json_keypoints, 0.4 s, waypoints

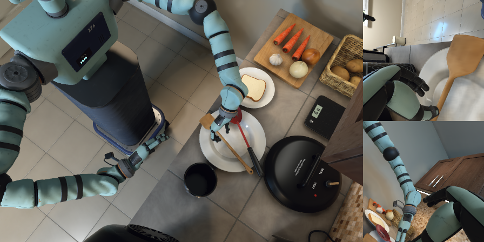R 458 -130 186, 27 77 -57, 20 53 82, 81, tips 13 -10 103, 18 88 105, 3 89 106. L 618 57 71, 49 -3 -87, 36 92 17, 29, tips 13 -19 105, 18 -60 105, 4 -60 106. Camera 627 -237 989, -18 26 -95, 82 57 0
{"right": {"points": [425.5, -223.4, 254.5, 447.9, -157.2, 144.8, 468.5, -103.6, 227.4], "thumb": [12.9, -10.2, 102.9], "index": [17.8, 87.7, 104.7], "middle": [3.3, 89.4, 105.5]}, "left": {"points": [558.8, 60.7, 175.2, 626.8, 79.8, 75.1, 609.2, 34.6, 66.6], "thumb": [12.5, -18.6, 104.6], "index": [17.7, -60.5, 105.3], "middle": [3.7, -60.5, 105.7]}}

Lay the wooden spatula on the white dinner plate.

{"right": {"points": [425.2, -222.9, 254.8, 447.6, -156.8, 145.0, 468.2, -103.2, 227.5], "thumb": [12.9, -10.6, 102.7], "index": [17.8, 89.5, 103.8], "middle": [3.5, 89.7, 105.2]}, "left": {"points": [513.5, 92.9, 243.0, 590.7, 134.6, 147.2, 554.1, 43.2, 130.0], "thumb": [12.5, 8.9, 103.8], "index": [17.7, -85.4, 105.5], "middle": [3.7, -88.3, 104.9]}}
